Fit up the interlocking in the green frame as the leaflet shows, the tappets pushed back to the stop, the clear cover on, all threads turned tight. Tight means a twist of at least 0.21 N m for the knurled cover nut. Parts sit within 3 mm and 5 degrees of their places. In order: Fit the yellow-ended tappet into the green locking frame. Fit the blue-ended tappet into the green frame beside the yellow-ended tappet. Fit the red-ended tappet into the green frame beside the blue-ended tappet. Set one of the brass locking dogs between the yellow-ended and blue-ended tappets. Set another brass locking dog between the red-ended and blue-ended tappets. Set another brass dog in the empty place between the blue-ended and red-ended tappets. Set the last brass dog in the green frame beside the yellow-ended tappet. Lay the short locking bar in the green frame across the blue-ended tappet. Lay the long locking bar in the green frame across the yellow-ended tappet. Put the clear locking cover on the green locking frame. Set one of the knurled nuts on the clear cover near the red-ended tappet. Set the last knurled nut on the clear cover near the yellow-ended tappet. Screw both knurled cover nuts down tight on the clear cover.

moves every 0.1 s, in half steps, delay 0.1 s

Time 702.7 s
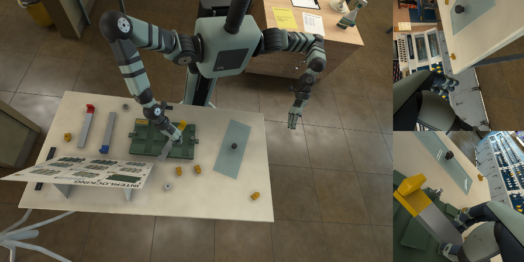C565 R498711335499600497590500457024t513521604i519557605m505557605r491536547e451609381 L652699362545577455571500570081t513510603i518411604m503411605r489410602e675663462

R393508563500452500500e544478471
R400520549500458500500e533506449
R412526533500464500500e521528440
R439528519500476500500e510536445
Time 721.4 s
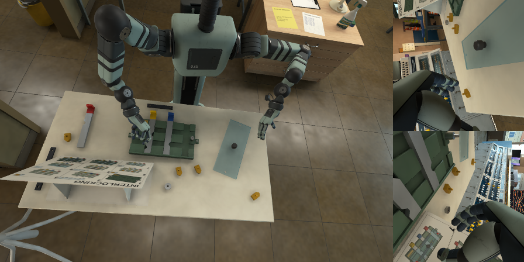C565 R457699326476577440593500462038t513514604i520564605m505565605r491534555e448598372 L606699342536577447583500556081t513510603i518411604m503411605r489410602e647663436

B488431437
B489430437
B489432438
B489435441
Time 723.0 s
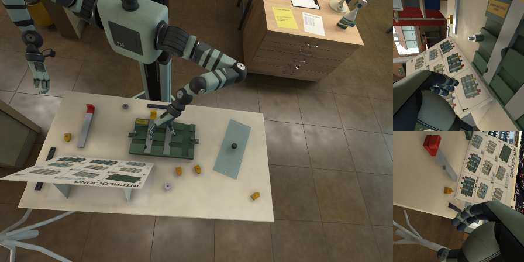C565 R346699379453577456568500426038t513514604i520564605m505565605r491534555e358598425 L488699331510577437599500515081t513510603i518411604m503411605r489410602e565663398

hold
hold
hold
E503500
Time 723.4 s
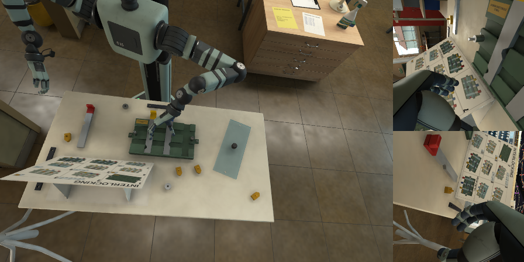C565 R346700380453577456568499426038t513514604i520564605m505565605r491534555e358598425 L488699331510577437599500515081t513510603i518411604m503411605r489410602e565663398

E519500
E548500
E583500
E614500
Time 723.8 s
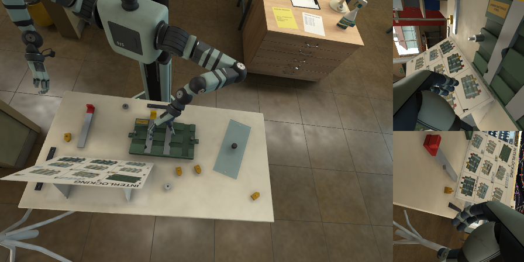C565 R346699379453577456568499426038t513514604i520564605m505565605r491534555e358598425 L488699331510577437599500515081t513510603i518411604m503411605r489410602e565663398

E634500
E641500
E634500
E612500
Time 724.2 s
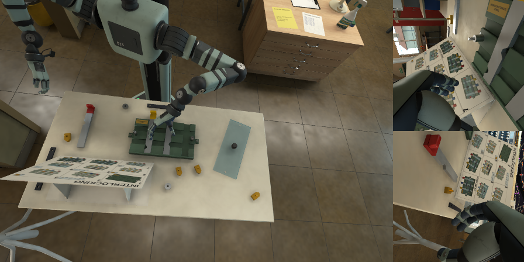C565 R346699379453577456568500426038t513514604i520564605m505565605r491534555e358598425 L488699331510577437599500515081t513510603i518411604m503411605r489410602e565663398

E579500
hold
hold
hold
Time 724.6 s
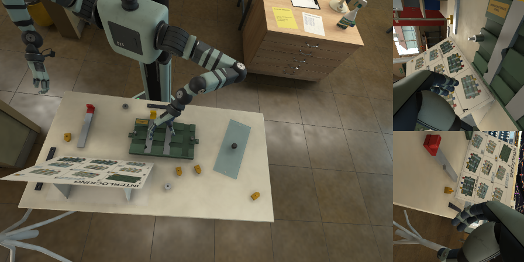C565 R346699379453577456568500426038t513514604i520564605m505565605r491534555e358598425 L488699331510577437599500515081t513510603i518411604m503411605r489410602e565663398

hold
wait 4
Lr500506501
Li501500500m501500500r500528499
Li502500500r501552479
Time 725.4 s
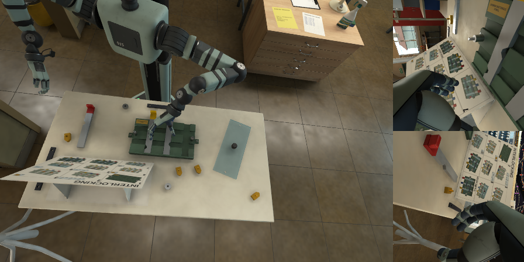C565 R346699379453577456568500426038t513514604i520564605m505565605r491534555e358598425 L488699331510577437599500515081t513510603i518411604m503411605r489411602e565663398

Lm502500500r502548457
Lr500528459
Lr500505475
Lr501501492
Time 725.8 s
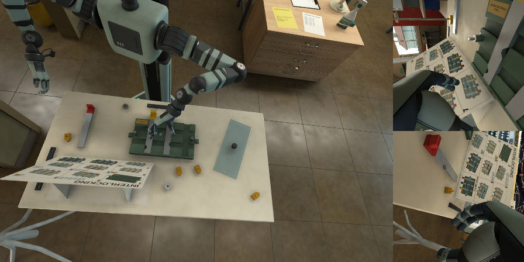C565 R346699379453577456568500426038t513514604i520564605m505565605r491534555e358598425 L488699331510577437599500515081t513510603i520411604m505411605r491466566e565663398

Lr501500495
L487498505502500500500t500497501i500506501m500503500
L465498510506502501500t500494501i500509501m500507500
L438496513510502501500t500491501i500511501m500510500
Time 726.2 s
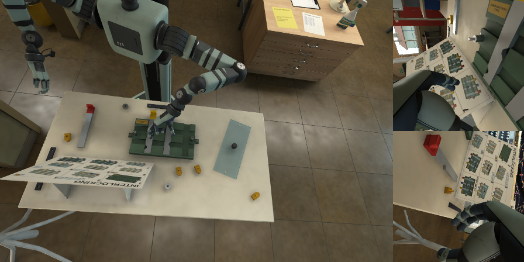C565 R346699379453577456568500426038t513514604i520564605m505565605r491534555e358598425 L487699331510577437599500515081t513510603i520412605m505411605r492466556e565662397

L414496517516502502500t500489500i500511500m500511500e449364412
L397496523522504502500t500489500i500511500m500511500
L380496527526508505500t500489500i500511500m500511500
L374494526528508505500t500489500i500504500m500511500
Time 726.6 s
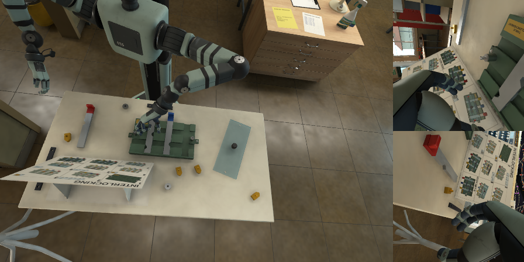C565 R346700379453577456568500426038t513514604i520564605m505565605r491534555e358598425 L467699335508585448599499513057t513497604i520429605m505425605r492466556e549630375

L374496528532508504500t500494500i500505500m500505500
L374498526532506503500t500496500m500505500
L376502527532506503500t500499500i500501500m500501500
L379510525530508503500t501487498i500506499m500507498r500500499
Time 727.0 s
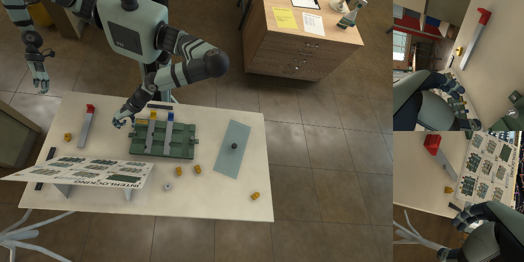C565 R346700379453577456568500426038t513514604i520564605m505565605r491534555e358598425 L444699340504594466600499508043t513489604i520434606m505433605r492466556e528619364

L383524523528506503500t500499500i500501500m500501500r500499500
L389542522524506503500t500495500i500504500m500503500r500499500
L393556522520504502500t499504501i500498500m500498501r500500501
L397564523518504502500
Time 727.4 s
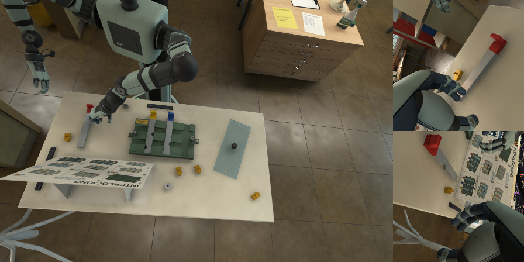C565 R346700380453577456568499426038t513514604i520564605m505565605r491534555e358598425 L418705346502599486600499504035t513484604i520437605m505436605r492466555e503620356

L405562522516504504500e407566482
L422556518514504504500e425562490
L449544510508502501500e448550494
L473532505504500500500e470536497
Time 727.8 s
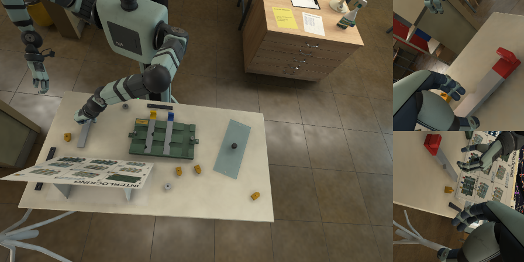C565 R345700380453577456568499426038t513514604i520564605m505565605r491534555e358598425 L398718351501600498600499501038t513486605i520435605m505435605r492466556e482632353

L492518503e486518498
hold
hold
hold
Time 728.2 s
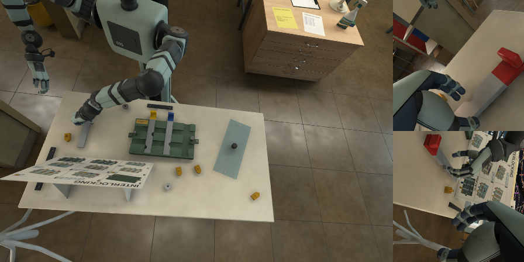C565 R346700380453577456568499426038t513514604i520564605m505565605r491534555e358598425 L394722352501600500600499501038t512486605i520435605m505435605r492466556e478636352

hold
hold
L506498501
hold
hold
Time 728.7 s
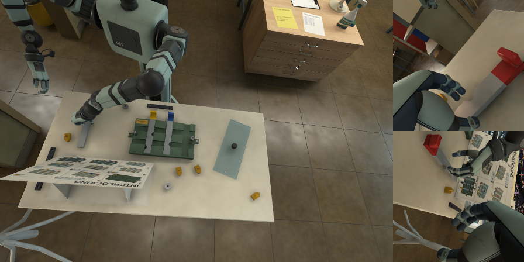C565 R346700380453577456568499426038t513514604i520564605m505565605r491534555e358598425 L394722352501600500600499501038t512486605i520435605m505435605r492466556e478636352

hold
L498510504500502502500
L493520509
L493526509
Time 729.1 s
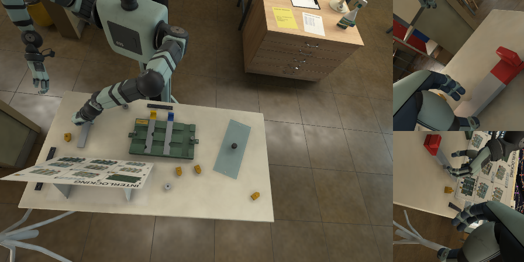C565 R346700380453577456568499426038t513514604i520564605m505565605r491534555e358598425 L393725352500600500600500500038t512486605i520435605m505435605r492466556e478638352

L498524504
L502516502
hold
hold
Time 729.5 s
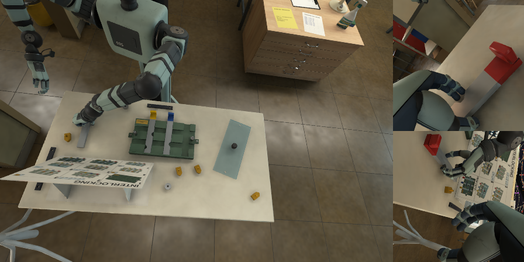C565 R346700380453577456568499426038t513514604i520564605m505565605r491534555e358598425 L393728353500600500600500500038t512486605i520435605m505435605r492466556e476640352

Lt500497500i500501500m500502500
Lt500494500i500504500m500505500
Lt500494500
Lt500494500i500504500m500505500
Lt500495500i500504500m500505500
